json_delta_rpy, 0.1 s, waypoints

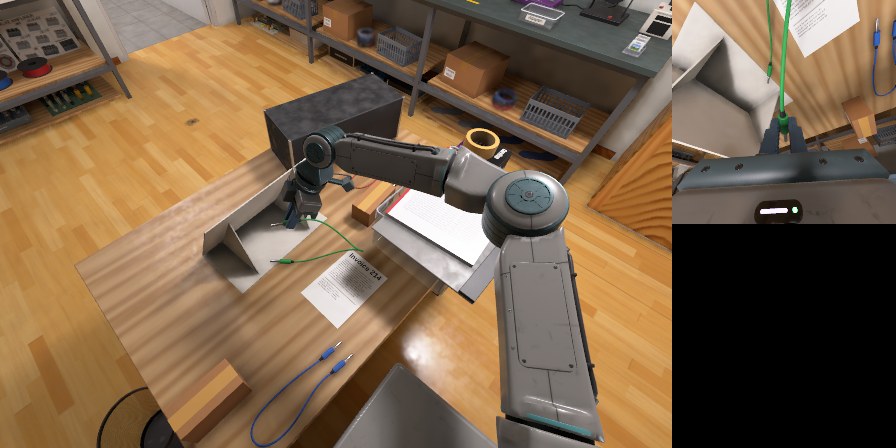R 262 595 991, -34 23 -91, -56 -83 -1, 13. Base. Head 42 53. Camera -21 200 1613, 45 40 -80, 66 -75 0

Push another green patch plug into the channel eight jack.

{"arm": {"position": {"x": -0.6, "y": 8.9, "z": 30.1}, "rotation": {"roll": 0.9, "pitch": 1.2, "yaw": -6.5}, "grip": 0.00}, "head": {"pan": -0.7, "tilt": 0.1}}
